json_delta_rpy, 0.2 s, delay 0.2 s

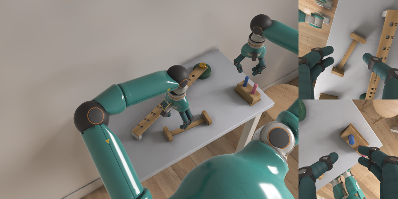R 412 -447 153, 0 -1 -100, -64 -77 0, 36, tips 0 -27 145, 12 26 147, -12 26 146. L 383 -70 155, -1 0 -100, 96 28 -1, 54, tips 0 36 145, 12 -35 146, -12 -35 147. Base. Camera -128 320 1138, 52 -29 -80, -54 -84 -5

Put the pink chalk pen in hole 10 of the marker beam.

{"right": {"position": {"x": -13.1, "y": -4.7, "z": -7.6}, "rotation": {"roll": 0.0, "pitch": 0.1, "yaw": 1.1}}, "left": {"position": {"x": -15.8, "y": 9.4, "z": 6.2}}}
